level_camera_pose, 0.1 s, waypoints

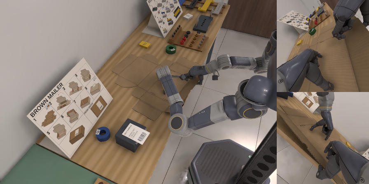R 304 1038 1019, -17 98 5, -95 -17 27, 28, tips 16 17 107, 16 77 107, 6 44 74, -10 40 66, -22 39 59. L 148 1049 1011, -1 100 2, -18 2 -98, 70, tips 17 13 122, 15 -100 125, 6 -43 75, -10 -40 66, -22 -39 60. Base. Camera 1063, -1 74 67, 100 2 0
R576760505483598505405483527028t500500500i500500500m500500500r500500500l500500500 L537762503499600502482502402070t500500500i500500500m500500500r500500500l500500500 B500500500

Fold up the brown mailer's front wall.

R573755507482598506406481528027t499501499m500500498l500500501 L537767502499600501481501402054t500495501i501509502r500499499
